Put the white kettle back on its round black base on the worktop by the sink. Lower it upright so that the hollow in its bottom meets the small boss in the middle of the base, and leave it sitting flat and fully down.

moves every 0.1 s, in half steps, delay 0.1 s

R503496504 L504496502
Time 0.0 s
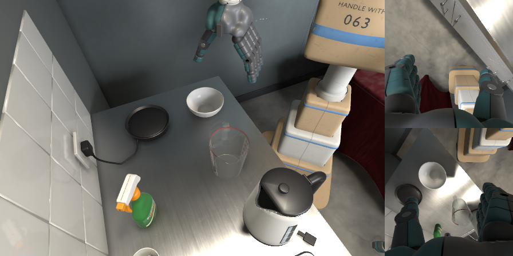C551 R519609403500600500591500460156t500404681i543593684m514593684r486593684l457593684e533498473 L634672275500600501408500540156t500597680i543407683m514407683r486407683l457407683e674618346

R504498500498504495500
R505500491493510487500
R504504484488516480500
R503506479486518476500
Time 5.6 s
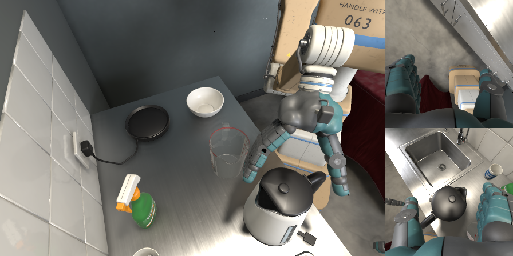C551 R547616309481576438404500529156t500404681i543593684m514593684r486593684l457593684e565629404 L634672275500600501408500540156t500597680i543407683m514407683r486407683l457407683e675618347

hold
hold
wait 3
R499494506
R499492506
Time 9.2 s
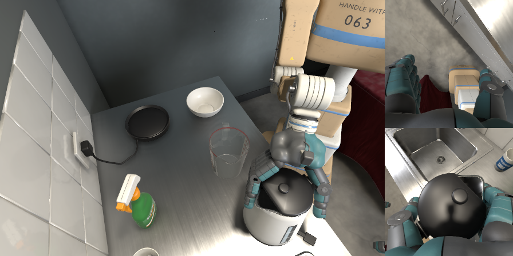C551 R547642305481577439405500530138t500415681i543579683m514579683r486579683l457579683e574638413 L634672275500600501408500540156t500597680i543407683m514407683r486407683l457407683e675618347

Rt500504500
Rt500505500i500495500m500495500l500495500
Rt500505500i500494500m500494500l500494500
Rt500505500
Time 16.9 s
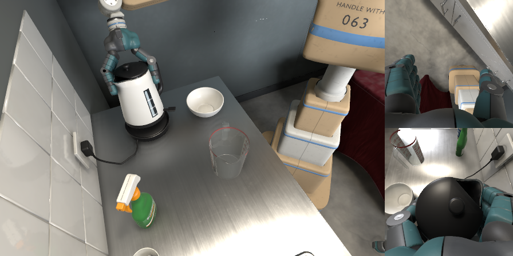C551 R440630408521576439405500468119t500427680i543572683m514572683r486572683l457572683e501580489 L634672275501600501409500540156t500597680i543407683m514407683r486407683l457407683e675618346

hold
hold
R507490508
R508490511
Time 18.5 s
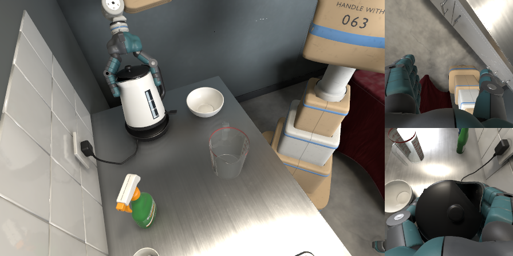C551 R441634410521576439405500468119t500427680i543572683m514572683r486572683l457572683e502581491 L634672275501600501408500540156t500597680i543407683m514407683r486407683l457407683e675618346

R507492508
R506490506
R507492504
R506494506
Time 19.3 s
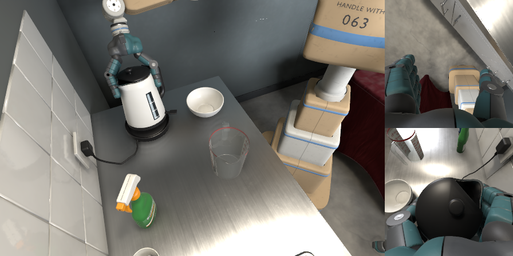C551 R441636410521576439405500468119t500427680i543572683m514572683r486572683l457572683e502582490 L634672275501600501408500540156t500597680i543407683m514407683r486407683l457407683e675618346

R506488506
hold
hold
hold
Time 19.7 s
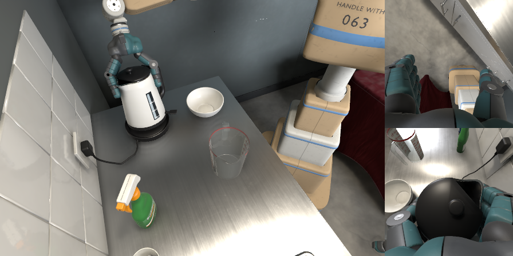C551 R441636410521576439405500468119t500427680i543572683m514572683r486572683l457572683e502582491 L634672275501600501409500540156t500597680i543407683m514407683r486407683l457407683e675618346

hold
R507490499502500501500
R507490495505500503500
R508490493508500502500
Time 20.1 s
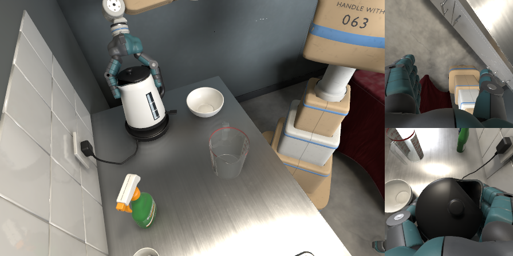C551 R441636409520577440405500468119t500427680i543572683m514572683r486572683l457572683e502582490 L634672275501600501409500540156t500597680i543407683m514407683r486407683l457407683e675618346

R508490493506500501500
R508490493506500501500
R508490493505500503500
R510492494505500503500
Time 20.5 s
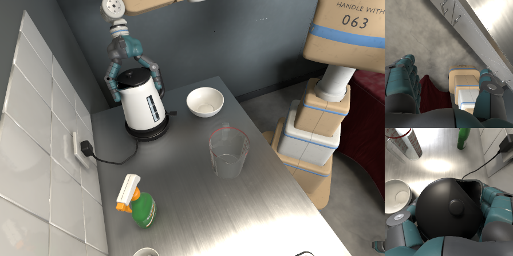C551 R441636407519581444405500468119t500427680i543572683m514572683r486572683l457572683e501583488 L634672275501600501409500540156t500597680i543407683m514407683r486407683l457407683e675618346

R510492494505500503500
R508492493506500501500
R506492494506500501500
R507494495506500501500
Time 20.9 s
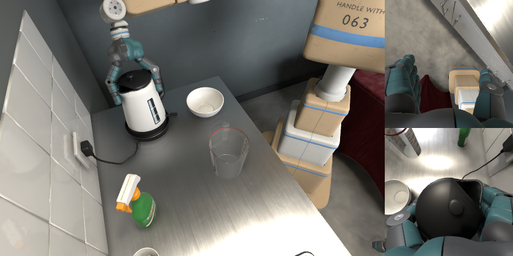C551 R442637404518583448405501468119t500427680i543572683m514572683r486572683l457572683e501584486 L634672275501600500408500540156t500597680i543407683m514407683r486407683l457407683e675618346

R509494496505500503500
R509496496505500503500
R508496498506500501500
R505496498504500500500
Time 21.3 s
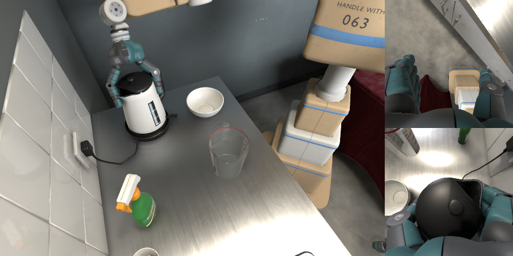C551 R443638402517586452405500468119t500427680i543572683m514572683r486572683l457572683e500586482 L634672275501600501408500540156t500597680i543407683m514407683r486407683l457407683e675618346

R505498503
R504498505
R506488506
hold
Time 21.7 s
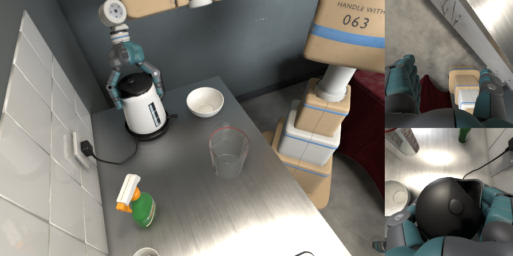C551 R443638401517587453405501468119t500427680i543572683m514572683r486572683l457572683e500586482 L634672275501600501408500540156t500597680i543407683m514407683r486407683l457407683e675618346

hold
hold
R504490505
hold
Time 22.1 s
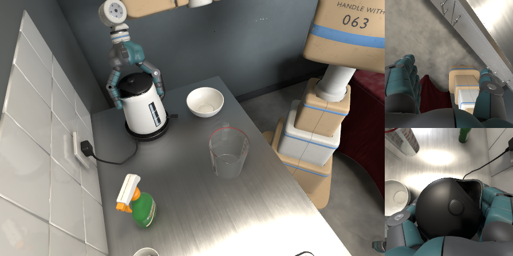C551 R443638401517587453405501468119t500427680i543572683m514572683r486572683l457572683e500586482 L634672275501600501409500540156t500597680i543407683m514407683r486407683l457407683e675618346

R504498505t500513501i500494501m500494501r500493501l500494501
R504498505501500503500t500502500i500499500m500499500r500499500l500499500
R504498505t500499500i500501500m500501500r500501500l500501500
Rt500499500i500502500m500502500r500502500l500502500
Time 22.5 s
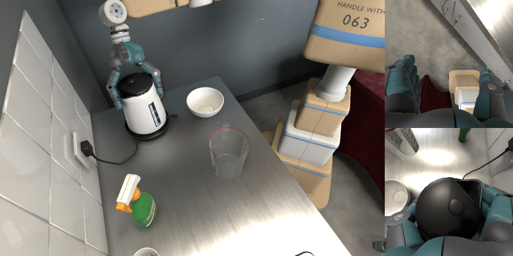C551 R443638401516587453405500468121t500426680i543573683m514573683r486573683l457573683e500586482 L634672275501600501408500540156t500597680i543407683m514407683r486407683l457407683e675618346

Rt500498500i500502500m500502500r500502500l500502500
R507498504t500498500i500503500m500502500r500503500l500502500
R509496505t500492500i500506500m500506500r500507500l500506500
R509494505t500486500i500508500m500508500r500514500l500508500
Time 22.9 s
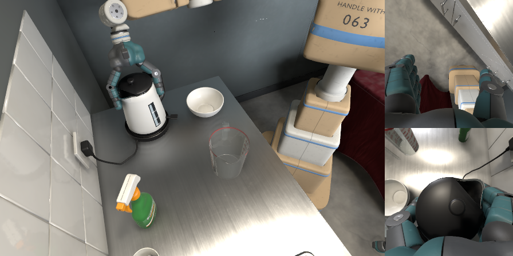C551 R443639402516587454405500468126t500424680i543576683m514576683r486576683l457576683e500586482 L634672275501600501408500540156t500597680i543407683m514407683r486407683l457407683e675618346

R506490506t500484500i500510501m500510501r500514500l500510501
R503486506t500485500i500513500m500513500r500514500l500513500
R501482510r500509500
R500474516t500495501i500505500m500505500l500505500
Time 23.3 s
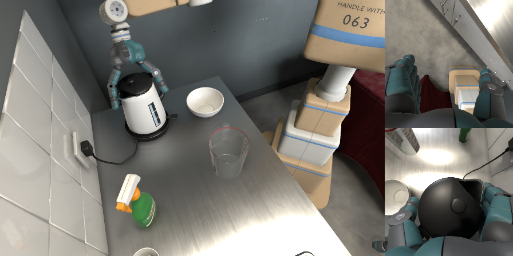C551 R443637402516587454405500468156t500408680i543590684m514590684r486590684l457590684e500585483 L634672275501600501408500540156t500597680i543407683m514407683r486407683l457407683e675618346

R499462522t500497500i500502500m500502500r500502500l500502500
R499452527
R496442532
R493432537
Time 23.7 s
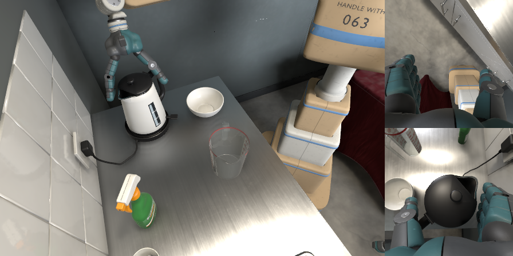C551 R442630406516587454405500468156t500404680i543593683m514593683r486593683l457593683e500580485 L634672275501600501408500540156t500597680i543407683m514407683r486407683l457407683e675618346

R492426539
R494432536
R497446530
R500456525
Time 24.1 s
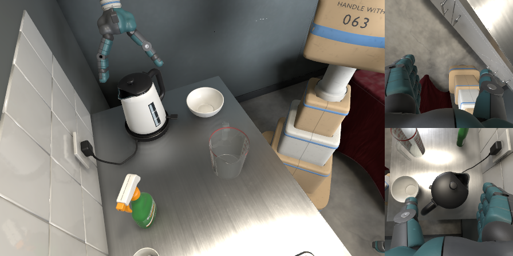C551 R439615414516587453405500468156t500404680i543593683m514593683r486593683l457593683e500570488 L634672275501600501408500540156t500597680i543407683m514407683r486407683l457407683e675618346

R501468519
R503482511
hold
hold
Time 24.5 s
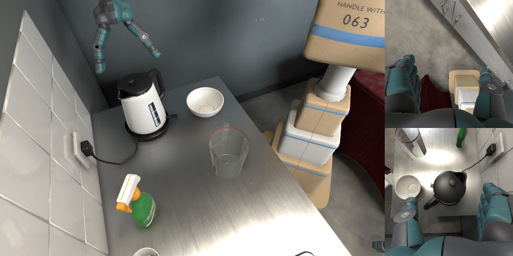C551 R438611416516587454405500468156t500404680i543593683m514593683r486593683l457593683e500568487 L634672275501600501408500540156t500597680i543407683m514407683r486407683l457407683e675618346

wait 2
R509496505
R511496504
R514496503
hold
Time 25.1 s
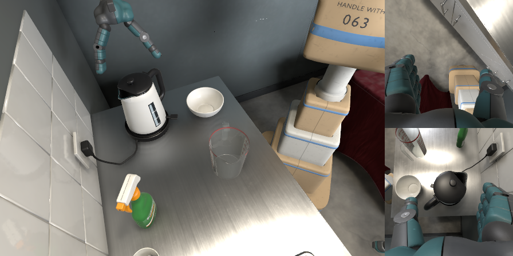C551 R439611416516587454405500468156t500404680i543593683m514593683r486593683l457593683e500567488 L634672275501600501409500540156t500597680i543407683m514407683r486407683l457407683e675618346

hold
hold
hold
hold
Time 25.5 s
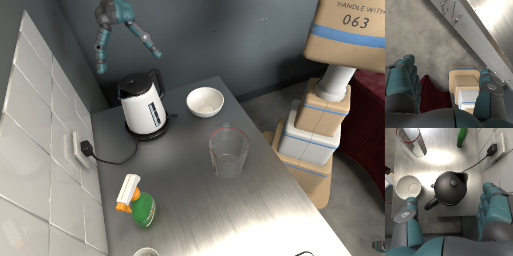C551 R439611416516587454405500468156t500404680i543593683m514593683r486593683l457593683e500567489 L634672275501600501408500540156t500597680i543407683m514407683r486407683l457407683e675618346

hold
hold
hold
hold
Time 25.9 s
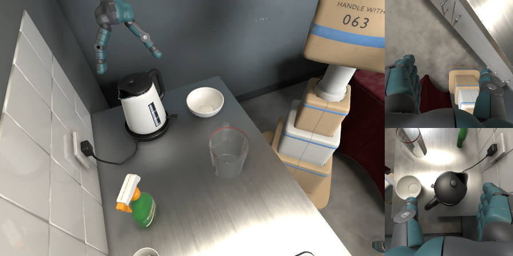C551 R439611416516587454405500468156t500404680i543593683m514593683r486593683l457593683e500567489 L634672275501600501408500540156t500597680i543407683m514407683r486407683l457407683e675618346

hold
hold
hold
hold
hold
hold
hold
hold
hold
hold
R507496504
done
